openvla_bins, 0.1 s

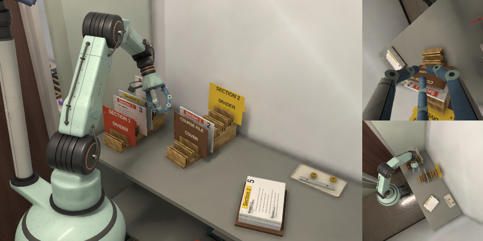R -78 -42 1454, 33 94 4, 15 -9 98, 17, tips 0 -17 147, 14 8 146, -14 8 146. Base. Camera 949, 0 -85 -53

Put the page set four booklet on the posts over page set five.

113 117 142 143 139 140 30 128 128 128 128 128 128 128 128 128 128 128 128
